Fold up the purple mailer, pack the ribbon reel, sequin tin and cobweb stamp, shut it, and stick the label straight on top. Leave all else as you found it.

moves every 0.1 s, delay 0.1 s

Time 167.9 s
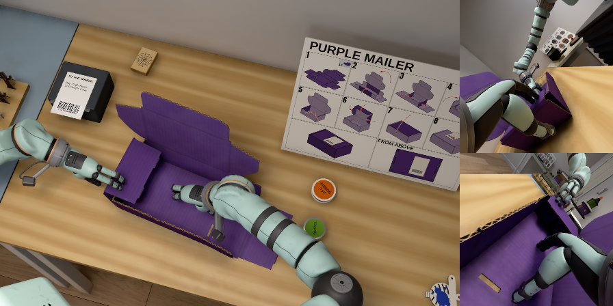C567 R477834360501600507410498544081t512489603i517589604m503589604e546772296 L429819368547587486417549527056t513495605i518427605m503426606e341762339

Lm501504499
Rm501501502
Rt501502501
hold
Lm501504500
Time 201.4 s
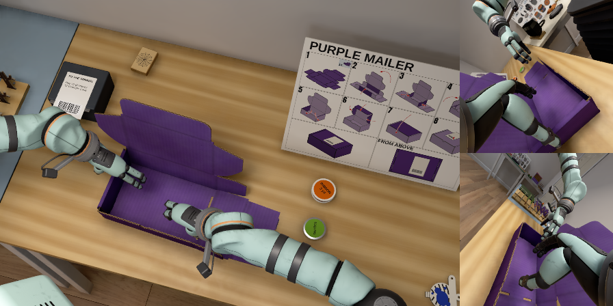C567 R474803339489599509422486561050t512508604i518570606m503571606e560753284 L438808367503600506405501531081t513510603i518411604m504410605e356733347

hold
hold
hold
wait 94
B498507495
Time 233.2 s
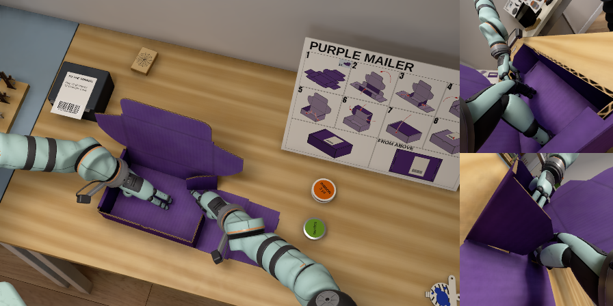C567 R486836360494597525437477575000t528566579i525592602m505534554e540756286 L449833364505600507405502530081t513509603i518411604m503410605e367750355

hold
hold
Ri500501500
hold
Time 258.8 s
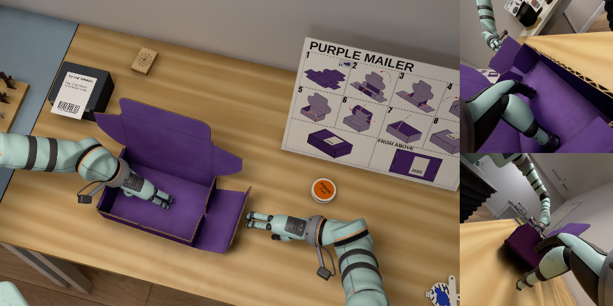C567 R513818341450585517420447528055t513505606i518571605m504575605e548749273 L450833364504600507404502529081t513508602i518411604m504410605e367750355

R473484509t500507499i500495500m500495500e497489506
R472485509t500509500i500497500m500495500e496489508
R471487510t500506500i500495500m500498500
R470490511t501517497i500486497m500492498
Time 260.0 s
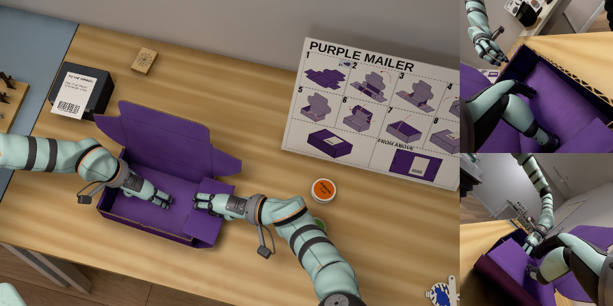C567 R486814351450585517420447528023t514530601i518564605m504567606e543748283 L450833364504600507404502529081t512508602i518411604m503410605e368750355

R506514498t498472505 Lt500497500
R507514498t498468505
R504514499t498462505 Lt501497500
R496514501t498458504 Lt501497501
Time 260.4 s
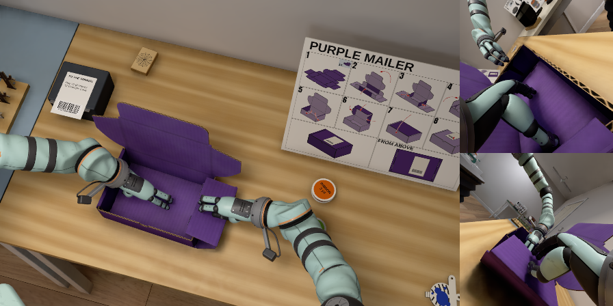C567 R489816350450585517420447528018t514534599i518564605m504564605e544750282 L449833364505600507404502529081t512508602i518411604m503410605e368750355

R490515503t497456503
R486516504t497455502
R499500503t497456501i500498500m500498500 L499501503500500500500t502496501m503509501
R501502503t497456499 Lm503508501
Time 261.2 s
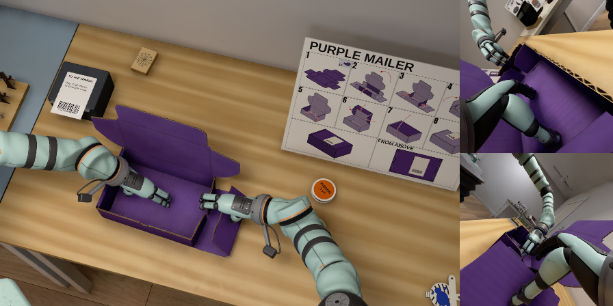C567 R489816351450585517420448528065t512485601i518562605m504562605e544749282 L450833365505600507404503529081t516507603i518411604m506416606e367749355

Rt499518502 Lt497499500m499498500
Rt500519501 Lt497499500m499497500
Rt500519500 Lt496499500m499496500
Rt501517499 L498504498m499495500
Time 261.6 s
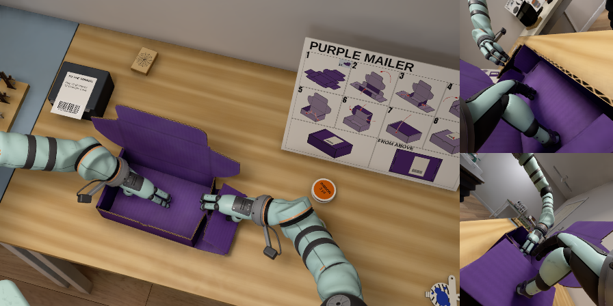C567 R489816351450585517420447528049t511501604i518562605m504562605e544749282 L450833364505600507404503529080t515506603i518411604m505416606e367749355

Rt501515499 L497509497499501501500m499493500
Rt501512499 L496512497499501502500t497499500m499493499
Rt501509500 L496512497499501502500m500492499
R499501501t502506500 L497512498t499500500
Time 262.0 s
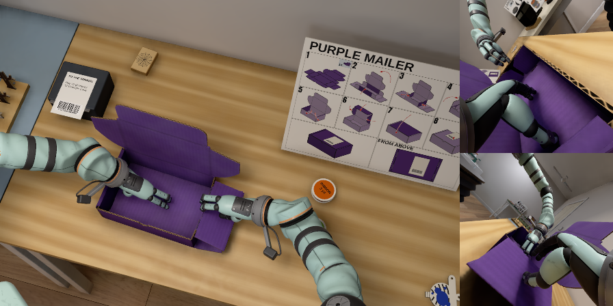C567 R489816350450585517420447528032t512518603i518562605m504562605e544749282 L449833364504600507404502529080t512505603i518411604m502414605e367749355

Lm502493500
Rt502501500 Lt501500500m503492500
Rt501500501
Rt501498501 Lt502501500m504492500
Lm504492500
Rt501497501 Lm504492500
Rt501496501 L498512498t502501500m504492500
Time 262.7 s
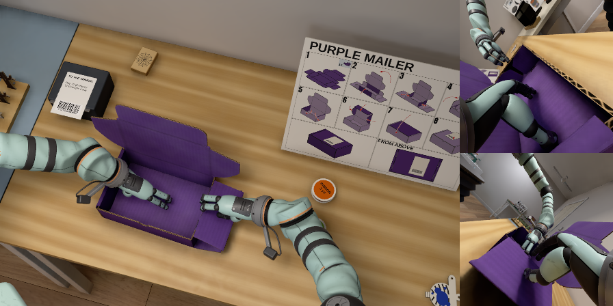C567 R489816350450585517420447528027t513522603i518562605m504562605e544749282 L449833364504600507404502529081t512505602i518411604m503411605e367749355

Rt501495501
Rt501494501 Lt502501500
Lt503501500
Rt501495501 Lt503501501
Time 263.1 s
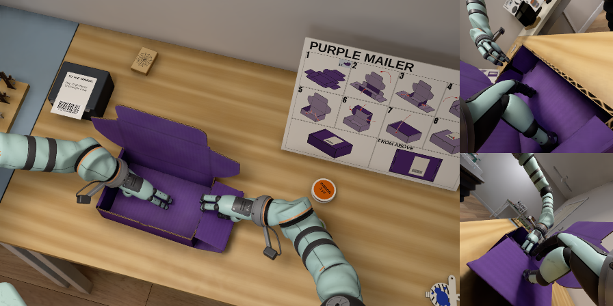C567 R489816350450585517420447528030t513519604i518562605m504562605e544749282 L449833364504600507404501529081t512505602i518411604m504407605e368749355

Rt501496501 Lm502497500
Lt504501501m501498500
Lm501500500
hold
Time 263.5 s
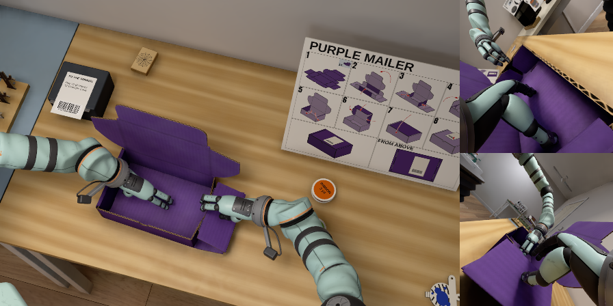C567 R489816350450585517420447528034t513515605i518562605m504562605e544749282 L449833364503600507404501529081t512506603i518411604m505406605e368749355

Rt501500500 Lm500501501
Rt501501500 Lt505500500m500501501
Lm500502501
Rt501502500 Lm500503501
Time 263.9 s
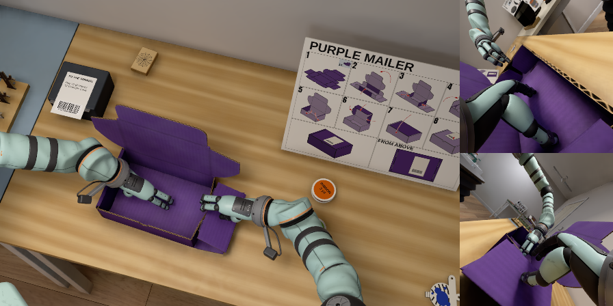C567 R489816350450585517420447528035t513514605i518562605m504562605e544749282 L449833364503600507405501530081t512506603i518411604m504407604e368749355

hold
Rt501503500 Lm500504502
Lm500505502
hold
Rt500502500 Lm499506502
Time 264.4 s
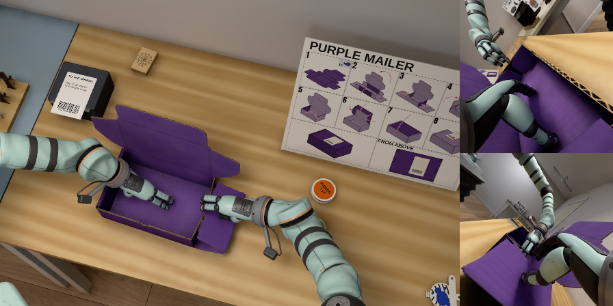C567 R489816350450585517420447528033t513516605i518562605m504562605e544749282 L449834364503600507405501530081t512506603i518411604m504407604e368749355

Rt500502500 Lm499507502
hold
Lm499508502
hold
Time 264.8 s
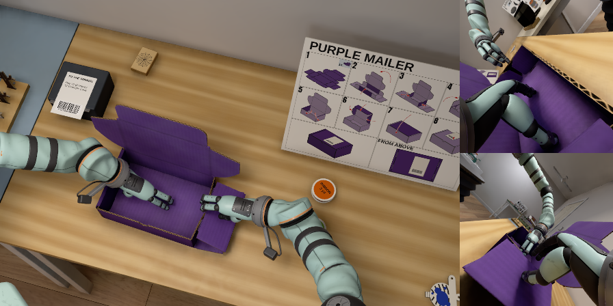C567 R489816350450585517420447528032t513517605i518562605m504562605e544749282 L449834363503600507405501530081t512507602i518411604m503407604e368749355

Lm500509503
Rt500501499 Lm500510503
hold
Lm500511502
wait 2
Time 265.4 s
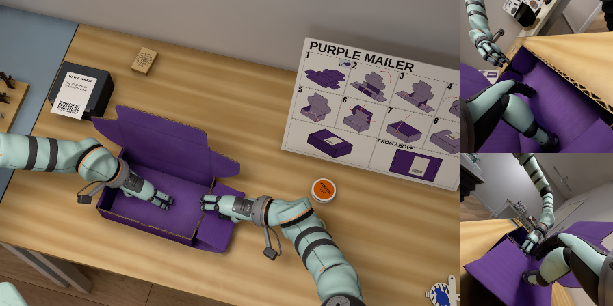C567 R489816350450585517420447528032t513517604i518562605m504562605e544749282 L449833363504600507405501530081t512507602i518411604m504408605e368750355

Lm499512502
Lm499512503
Lm500513503
Rt500500501 Lm500513503
hold
Lm500514502
Rt500499500
Lm500515502
hold
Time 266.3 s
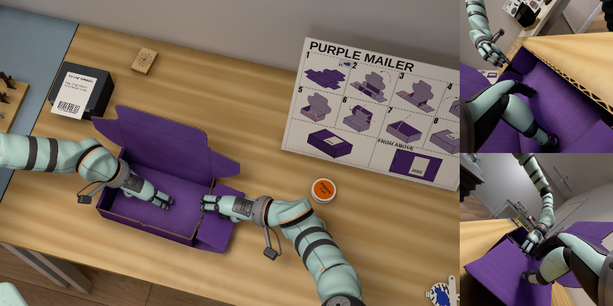C567 R489816350450585517420447528032t513517605i518562605m504562605e544749282 L450833363504600507405502530081t512507602i518411604m503408605e368750355

hold
Lm500515502
Rt499500500 Lm500516502
hold
hold
Lm500517502
hold
hold
hold
Lm500518502
hold
hold
Lm500519502
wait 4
Lm501520503
hold
hold
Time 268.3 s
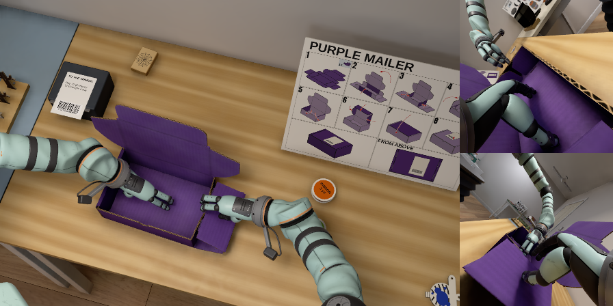C567 R489816350450585517420447528033t513517604i518562605m504562605e544749282 L450833363504600507405502531081t512508602i518411604m503409605e368750355

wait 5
Lm500520501
hold
hold
Lm501520501
hold
hold
Lm501518502
hold
Lm501517502
hold
Lm501516502
hold
hold
Lm500515502
hold
hold
hold
Lm501514502
Lm501514503
hold
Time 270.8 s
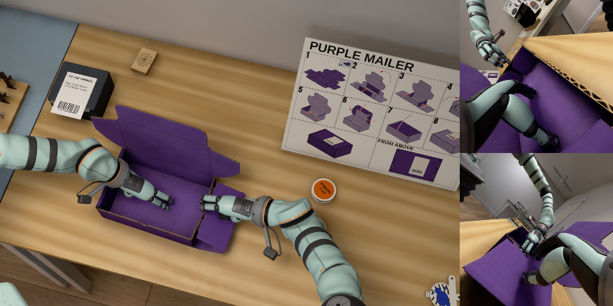C567 R489816350450585517420447528033t513517604i518562605m504562605e544749282 L450833363505600507405502530081t512508602i518411604m503412605e367750355

Lm501513503
hold
hold
hold
Lm500512502
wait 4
Lm500511501
hold
hold
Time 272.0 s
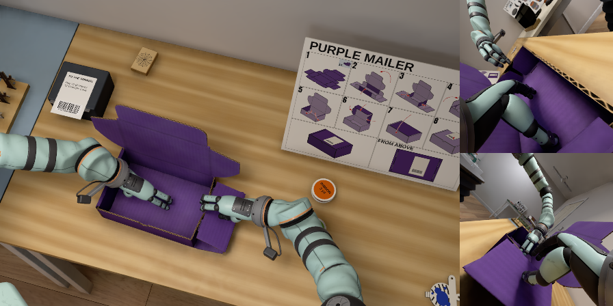C567 R489816350450585517420447528033t513517604i518562605m504562605e544749282 L450833363505600507405503530081t512507602i518411604m503412606e367750355

Lm501510502
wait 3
Lm500510502
hold
hold
R505503497501500503500t499497500i500503500m500503500 Lm500509502
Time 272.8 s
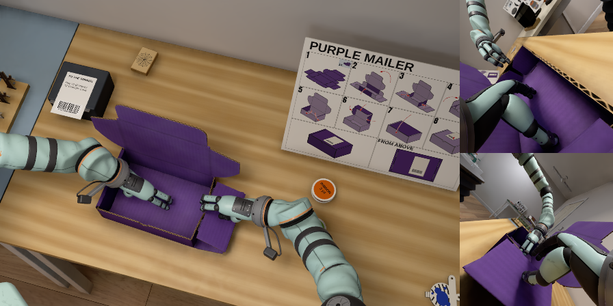C567 R489816350450585517420447528033t513517605i518562605m504562605e544749282 L450833363504600507405502530081t512507602i518411604m503411605e367750355

R511505492502500506500t499490500i500508500m500508500
R514506491503500508500t500485500i500511500m500511500
R514505493503500508500t501485500
R514504494503500509500t501489499
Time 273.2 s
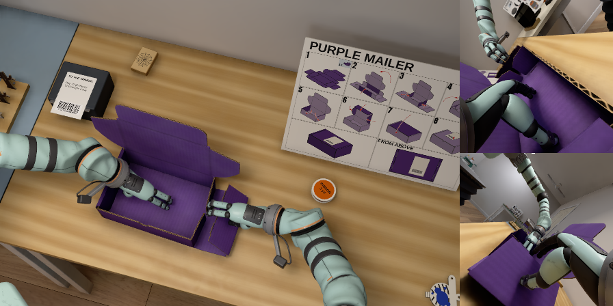C567 R495818347441578521426438525055t512505605i518572605m504572605e546755278 L450833363504600507405502530081t512507602i518411604m503411605e367750355

R514505495503500510500t501493499
R512508496504501511500t501499500
R508511497504501511500t500504500 Lm500508502
R499509501503500508500t500506501
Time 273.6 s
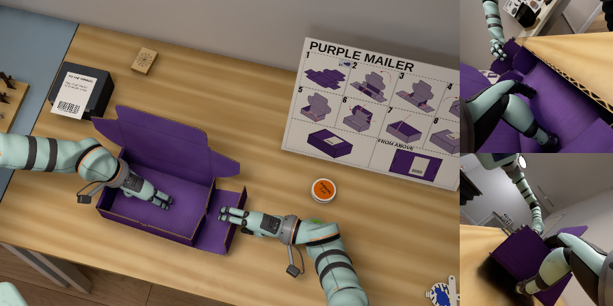C567 R500821345431568525436426522062t513499604i518573605m504573605e546762276 L449833363504600507405502530081t512507603i518411604m503411605e367750355

R490505504t500505500
R486501505500500501500
R485498505
R484495506499500498500
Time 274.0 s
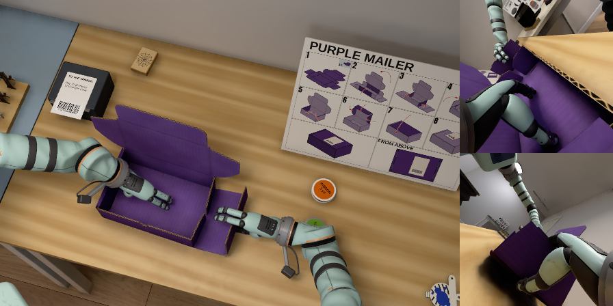C567 R496823346427563526440423521060t512501604i518574605m504573605e544767277 L449833363504600507405502530081t512507603i518411604m503411605e367750355

R485493506499500497500t500505501
R485492505499500496500t500505501 Lm500507503
R484491506498500494500t500510501i500495501m500498500
R484492506497500492500t501518500i500491500m500496499
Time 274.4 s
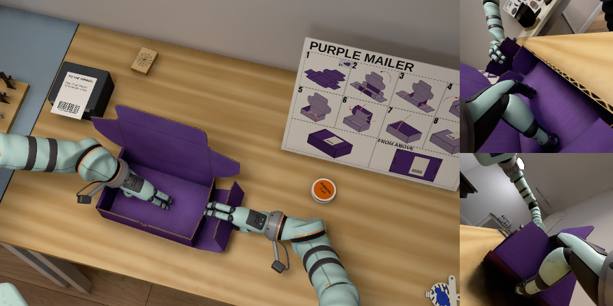C567 R491820348431568525436427522064t512497604i518576605m504573605e544764278 L449833363504600507405502530081t512507603i518411604m503411605e367750355

R483493506496500491500t501527499i500486500m500493499
R482496506496499489500t501532498i500484499m500493499e495479513 Lm501506502
R483498506496499488500t501527499i500489500m500496500e494479513
R487500505497500493500t501522500i500495500m500501500
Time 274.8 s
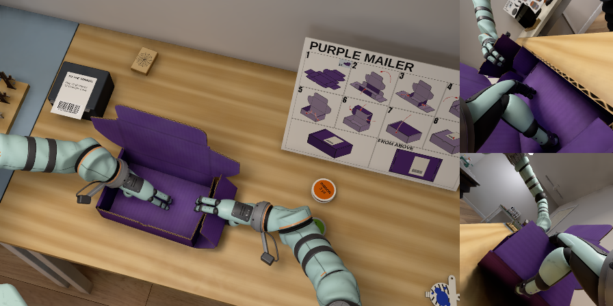C567 R486817350446582520423442527057t513498604i518569604m504566604e543752282 L449833363505600507405503530081t512507602i518411604m503411606e367750355

Rt501518501i500499501m500504501
Rt501515501i499500501
Rt501512501i499500501m500504500 Lm501505501
hold
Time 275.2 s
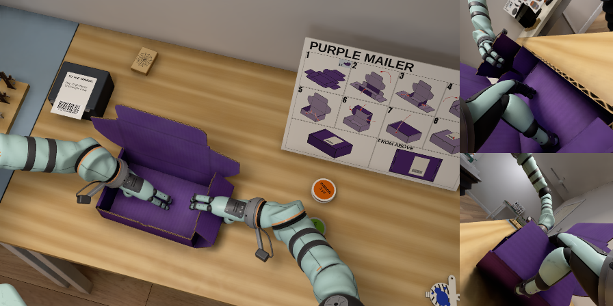C567 R485816350448583519422445528061t513497604i518573605m504569605e543750283 L449833363505600507405503530081t512507603i518411604m503411606e367750355

Rt500516501i500495501m500500499
Rt501521500i500491500m500497500
Rt501528499i500486500m500495500 Lm501504502
hold
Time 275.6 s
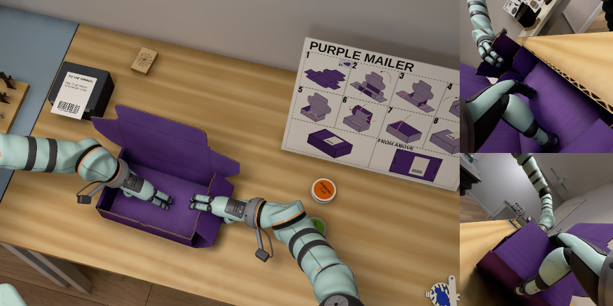C567 R485816350448583519422444528061t513497604i518573605m504569605e543751283 L449833363504600507405502530081t512507603i518411604m504411605e367750355

Rt501525500i500491500m500498500
Rt501521500i500496500m500501500
Rt500517500i500499500m500503500 Lm500504502
Rt500514501i500500501m500504500
Rt500512501i500499501m500504500
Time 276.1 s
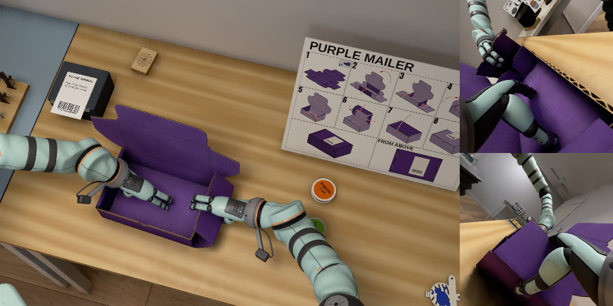C567 R485816350448583519422445528059t513497604i518572605m504568605e543750283 L449833363504600507405502530081t512507603i518411604m504411605e367750355

Rt500511501
Rt500515501i499494501m500500501
Rt501522500i499490500m500497500
Rt501530499i499486500m500495500
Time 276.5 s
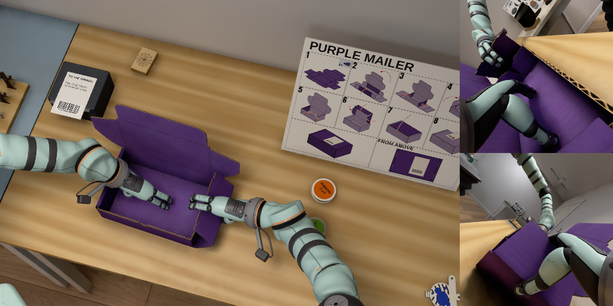C567 R485816350448583519422444528063t513497604i518574605m504571605e543751283 L449833363504600507405502530081t512507603i518411604m503411605e367750355

Rt501528499m500496499 Lm501503502
Rt501525499i500492500
Rt501520500i500497500m500502500
Rt501516501i500499501m500503501
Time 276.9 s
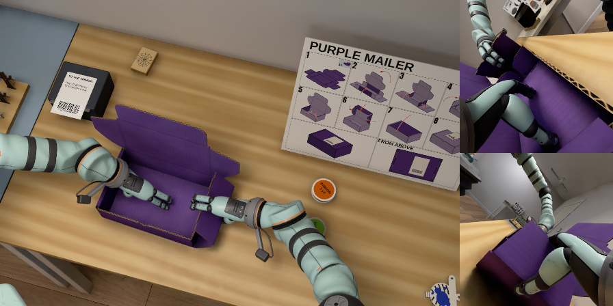C567 R485816350448583519422445528059t513497604i518571605m504567604e543750283 L449833363504600507405502530081t512507603i518411604m504411605e367750355

Rt500514501i500500501m500504501
Rt500512501m500503500
Rt500513501
Rt500518501i500493501m500499500
Rt501525500i500489500m500497500
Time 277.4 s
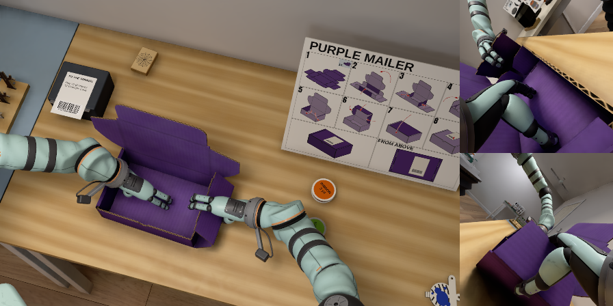C567 R485816350448583519422444528063t513497604i518575605m504571605e543751283 L449833363504600507405502530081t512506603i518411604m504411605e367750355

Rt501528499i500486499m500495499 Lm500503501
hold
Rt501525500i499493501m500499500
Rt501520500i499498501m500502500
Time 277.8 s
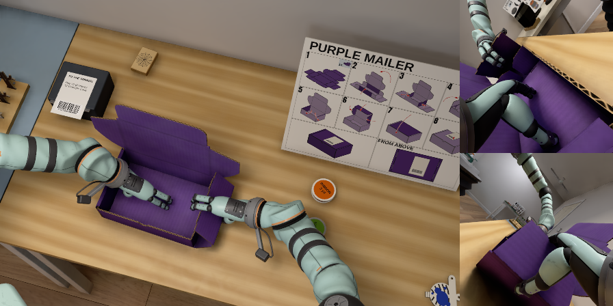C567 R485816350448583519422445528057t513497604i518569604m504566604e543750283 L449833363504600507405502530081t512507603i518411604m503411605e367750355

Rt500516501i500500501m500504501 Lm500502502
Rt500514501
hold
Rt500516501i500495501
Rt501520500i499492500m500499499
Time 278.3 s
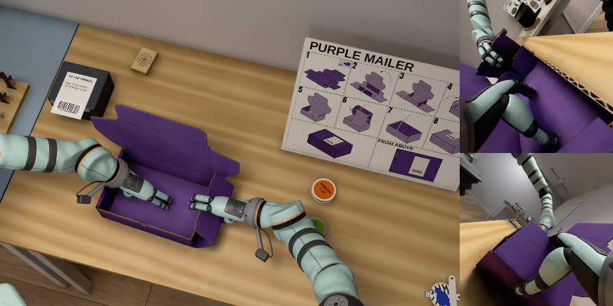C567 R485816350448583519422444528060t513497604i517571605m504568604e543751283 L449833363504600507405502530081t512506603i518411604m503411605e367750355

Rt501522500i499491500m500498499
Rt501523500i499490500
Rt501521500i500493500m500499500
Rt500519501i500495501m500501501
Rt500517501i500497501
Rt500515501i500498501m500502501
Rt500516501m500501500
Rt500519500i500494500m500499499 Lm500502501
Rt501522500i500491500m500498499
Rt501523500
Rt500521500i500493500
Rt500519501i500495501m500501501 Lm500501502
Rt500517501i500497501
Rt500515501i500498501m500502501
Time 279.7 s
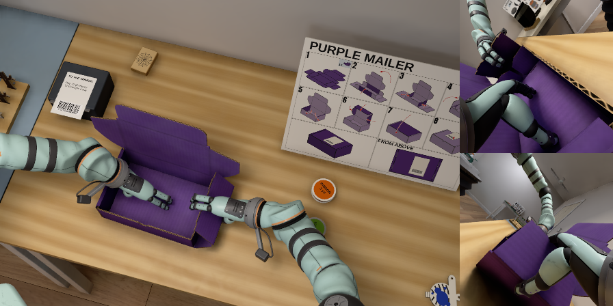C567 R485816350448583519422444528062t513497604i518573605m504569605e543751283 L449833363504600507405502530081t512506603i518411604m503410605e367750355

Rt500516501i500496501m500501500
Rt501519500i499493500m500499499
Rt501522500i499491500m500498499 Lm501501501
Rt501524500i499489500
Rt501523500i500492500
Rt501520500i500494500
Rt500518501i500497501m500501501
Rt500516501i500498501m500502501
Rt500514501i500498501
Rt500516501m500501500
Rt500519500i500493500m500499499
Rt501522500i500491500m500498499
Rt501523500i500491500 Lm500501501
Rt500521500i500493500
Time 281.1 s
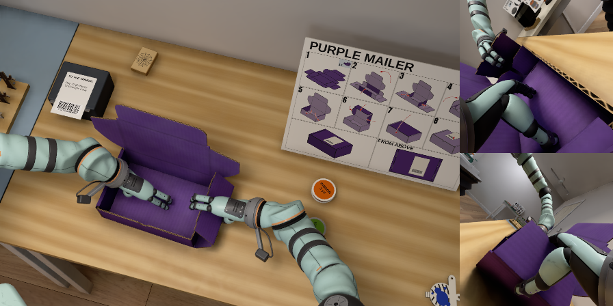C567 R485816350448583519422444528060t513497604i518571605m504568604e543751283 L449833363504600507405502530081t512506603i518411604m504410605e367750355

Rt500519501i500495501m500501501
Rt500518501i500496501
Rt500515501i500498501m500502500 Lm500501502
Rt500516501i500496501m500501500
Rt500518501i500494501
Rt501522500i499491500m500498500
Rt501525500i499488500m500497500
Rt501526500
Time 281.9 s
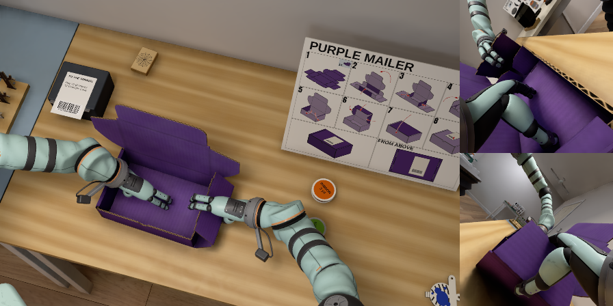C567 R485816350448583519422444528062t513497604i518573605m504570605e543751283 L449833363504600507405502530081t512506603i518411604m503410605e367750355

Rt501524500i500492500
Rt501521500i500496500m500501499
Rt500517501i500498501m500502500
R498502500t500509501i500499500m500501500
R501502498501499503500t500499500i500498500m500499500
R502501498i500499500m500499500 Lm500501501
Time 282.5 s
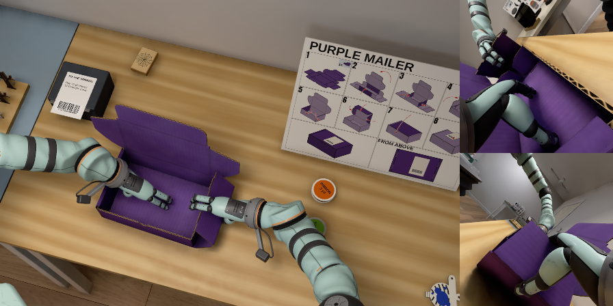C567 R485817350447583519422444527062t512496604i518573605m504569605e543751282 L449833364504600507405502530081t512506603i518411604m504410606e367750355

R500499500501500503500t501499500m500501500 Lm500501501
R498497502502500503500t501499500i500501500m500503500
R497497503501500503500t500498500i500502500m500504500
R497497503501500503500t500494499i500512500m500513500
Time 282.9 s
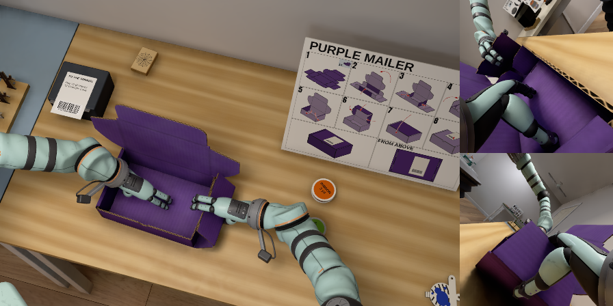C567 R485816350444580520424441526066t513493604i518574605m504570605e544752282 L449833364504600507405502530081t512506603i518411604m504410605e367750355

R498497503501500503500t500494499i500518499m500519501
R497496503501500504500i500513499m500516500
R495494503502500506500t499500500
R495493502503500508500t499502500
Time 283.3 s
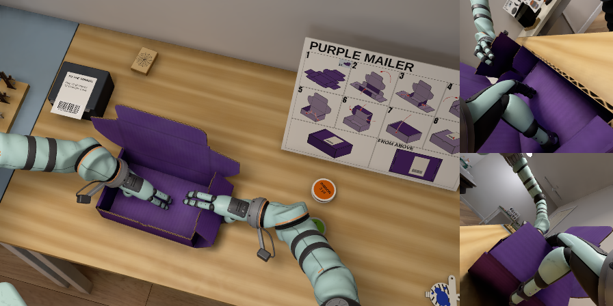C567 R484814351438576522428435525081t514486602i518590604m504588605e543755282 L449833364504600507405502530081t512506603i518411604m504410605e367750355

R496492502503500509500t499503501m500501500 Lm499501501
R496493502503500508500t499504501i500499500
R496495502502500506500
R497497502502500506500t499505501
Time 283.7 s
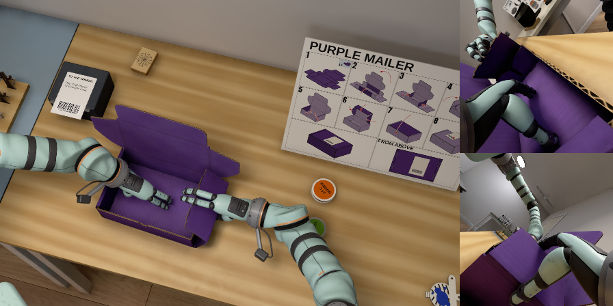C567 R482811352431568524436426522081t513486602i518589604m504589605e543758281 L449833364504600507405502530081t512506603i518411604m504410605e367750355

R497497502502500506500t499505501 Lm499502501
R496497502502500506500t499506501
R496497501502500506500t499505501
R497497501502500504500t499505501
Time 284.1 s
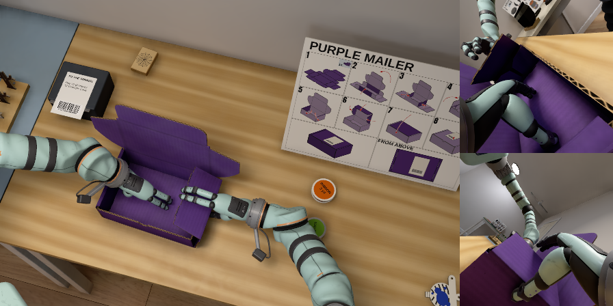C567 R481810352424559527444420519081t513491603i518589604m504589605e543762281 L449833364504600507405502530081t512506603i518411604m503410605e368750355

Rt499505501
Rt500506501
hold
Rt500504501
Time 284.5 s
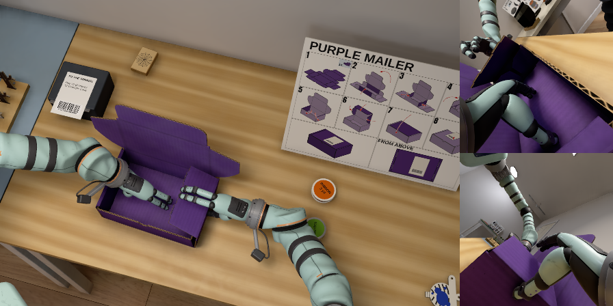C567 R481809352423558527445419519081t513493603i518589604m504589605e542763281 L449833363504600507405501530081t512506603i518411604m503410605e368750355

Rt500502500
Lm500502502
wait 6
Rt501502501
hold
hold
hold
hold
hold
Rt501501500
hold
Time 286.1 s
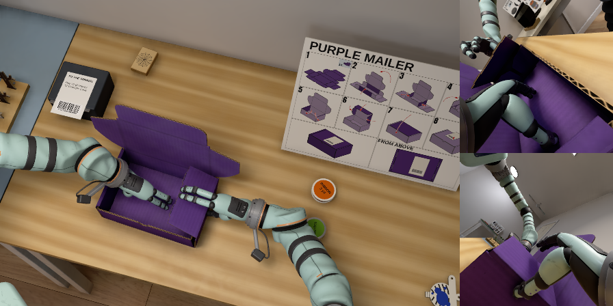C567 R481809352423558527445419519081t513493603i518589604m504589605e542763281 L449833364504600507405502530081t512506603i518411604m504410605e367750355

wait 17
R498501500499500499500t500508503i500493501m500497500
R498502499499500498500t500506502i500487501m500492500
R499503499499500498500t500504501i500484501m500488500
R499504501499500498500t500499500i500486501m500488500 Lm499503501
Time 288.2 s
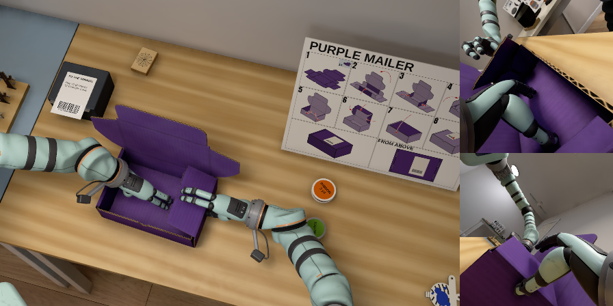C567 R481810352425560527443420519072t512497605i518580605m504584605e543762281 L449833364504600507405502530081t512506603i518411604m504410605e367750355

R499505502499500497500i500487500m500488500
R500505501499500497500i500495500m500488500
R499504501499500497500i500495500m500489500
R499504502498500497500t500508502i500496500m500500499
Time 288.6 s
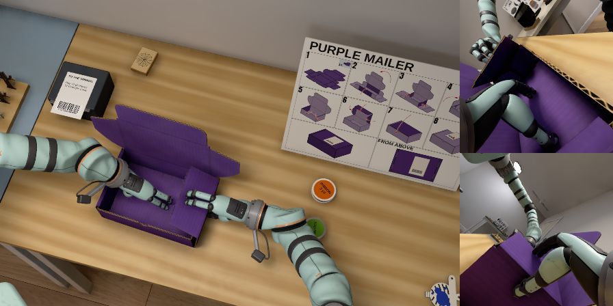C567 R481812352427563526440423520061t512495605i518567605m504569605e542762281 L449833363504600507405502530081t512506603i518411604m503410605e368750355

R498505502498500495500m500503500 Lm500503502
R498506501498500493500t500509501i500496500m500502500
R498506501497500493500i500497499
R498506501497500493500
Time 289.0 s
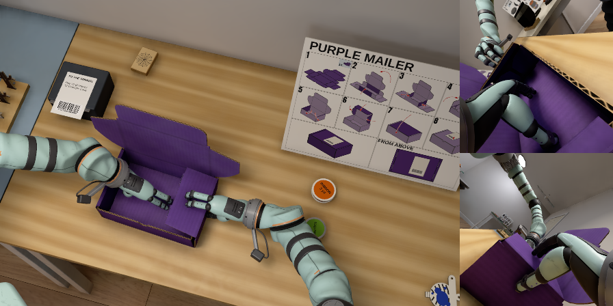C567 R481815352433570524434429523052t512502606i518563605m504570605e542760282 L449833363504600507405502530081t512506603i518411604m503410605e368750355

R499506501498500493500
R500506501498500493500i500498500
R500506501498500493500t501502500i500498500m500499500
R500507500497500494500 Lm500503502
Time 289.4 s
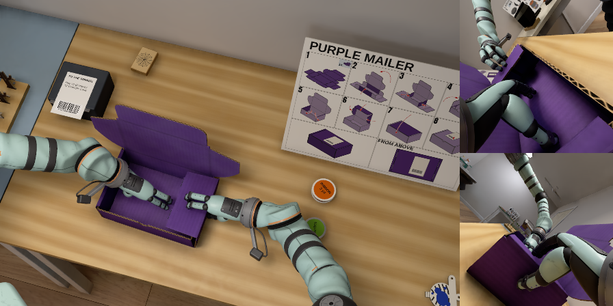C567 R481819352442578521426438525048t512505606i518562605m504569605e542757284 L449833363504600507405502530081t512506603i518411604m503410605e367750355

R500506500498500495500
R500505501498500495500t500501500i500498500m500499500
R499504501498500496500
Rt500501499i500498500
